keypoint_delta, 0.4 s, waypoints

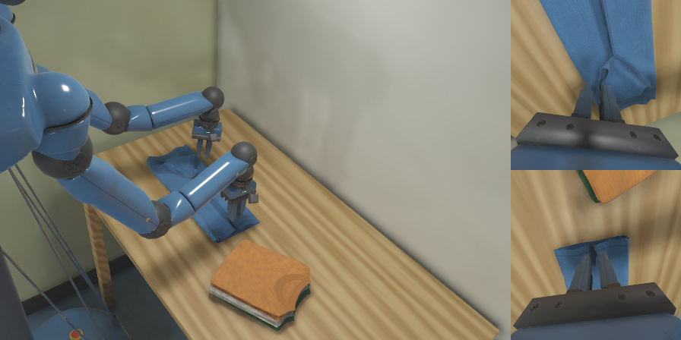R 8 1139 1162, -7 100 -5, -79 -9 -60, 18. L -112 1131 1448, -14 99 -1, -99 -14 -6, 18. Base. Camera 2016, 4 64 77, 100 -6 0

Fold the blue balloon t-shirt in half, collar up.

R483501522 L500500500 B500474500
